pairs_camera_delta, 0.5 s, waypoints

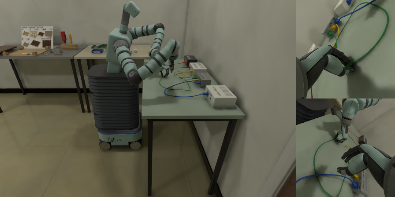R 162 -198 1159, 10 87 48, 13 -49 86, 26, tips 13 20 105, 20 58 105, 5 59 106. L 135 -187 1397, 0 86 51, -93 -19 32, 7, tips 13 -26 104, 20 -45 105, 5 -46 105. Base. Camera 1343, 0 -87 -50

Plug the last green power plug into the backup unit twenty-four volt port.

R: position x=+1 y=+1 z=+0 grip=+1 thumb thumb_x=+0 thumb_y=+0 thumb_z=+0 index index_x=+0 index_y=+0 index_z=+0 middle middle_x=+0 middle_y=+0 middle_z=+0 | L: position x=+4 y=-35 z=-11 rotation rx=+0.1 ry=+1.2 rz=+0.8 grip=-7 thumb thumb_x=+0 thumb_y=-10 thumb_z=-2 index index_x=+0 index_y=+3 index_z=-1 middle middle_x=-1 middle_y=+4 middle_z=-2 | base forward=+0 left=+0 turn_left=+0.0
